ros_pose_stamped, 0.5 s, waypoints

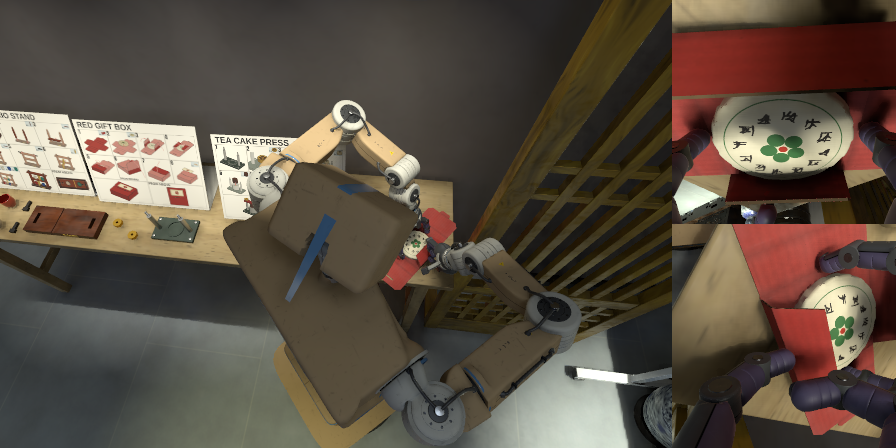R 372 25 42, 7 43 -90, 15 89 44, 0, tips 0 0 146, 0 12 108. L 376 103 17, 6 -31 -95, 98 19 0, 109, tips 0 63 146, 0 -63 146. Base. Camera -91 -234 1148, 23 42 -88, 82 -56 -5
right_pose: {position: {x: 0.3722, y: 0.0248, z: 0.0418}, orientation: {x: 0.083, y: 0.971, z: 0.223, w: 0.019}}
right_gripper: {position: 0.0000}
right_thumb: {thumb_x: 0.0000, thumb_y: -0.0001, thumb_z: 0.1459}
right_index: {index_x: 0.0000, index_y: 0.0116, index_z: 0.1082}
left_pose: {position: {x: 0.3757, y: 0.1031, z: 0.0165}, orientation: {x: 0.627, y: 0.763, z: -0.101, w: 0.121}}
left_gripper: {position: 0.1092}
left_thumb: {thumb_x: 0.0000, thumb_y: 0.0632, thumb_z: 0.1456}
left_index: {index_x: 0.0000, index_y: -0.0627, index_z: 0.1459}
base: {forward: 0.0000, left: 0.0000, turn_left: 0.000}

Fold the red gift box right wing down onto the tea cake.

right_pose: {position: {x: 0.3709, y: 0.0326, z: 0.0497}, orientation: {x: 0.056, y: 0.975, z: 0.214, w: 0.013}}
right_thumb: {thumb_x: 0.0000, thumb_y: -0.0001, thumb_z: 0.1460}
right_index: {index_x: 0.0000, index_y: 0.0122, index_z: 0.1089}
left_pose: {position: {x: 0.3743, y: 0.1032, z: 0.0108}, orientation: {x: 0.627, y: 0.764, z: -0.099, w: 0.120}}
left_gripper: {position: 0.1056}
left_thumb: {thumb_x: 0.0000, thumb_y: 0.0612, thumb_z: 0.1457}
left_index: {index_x: 0.0000, index_y: -0.0609, index_z: 0.1468}
base: {forward: -0.0001, left: 0.0001, turn_left: 0.000}
